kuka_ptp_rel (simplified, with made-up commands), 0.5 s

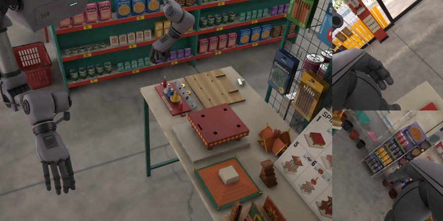R joints 6 6 115 -15 -72 6, 516 -362 267, 18 -28 -94, 96 -16 23, 96, tips 15 -12 123, 26 105 124, 5 106 125, -16 106 122, -40 102 103. L joints -26 73 124 100 -77 -93, 239 371 201, -2 0 -100, 46 89 -1, 34, tips 15 -22 124, 23 -72 126, 5 -71 125, -11 -40 66, -27 -38 59. Torso joints 537. Base. Camera 1129 -597 1065, -49 56 -67, 75 67 1

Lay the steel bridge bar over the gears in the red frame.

L: PTP_REL {A1 -0.35, A2 1.66, A3 -0.72, A4 1.96, A5 1.70, A6 0.96}
L: GRIP(19.9)
L: SET_thumb({thumb_x -0.1, thumb_y -6.2, thumb_z 0.0})
L: SET_index({index_x -0.7, index_y 8.6, index_z -0.5})
L: SET_middle({middle_x 0.0, middle_y 7.2, middle_z 0.7})
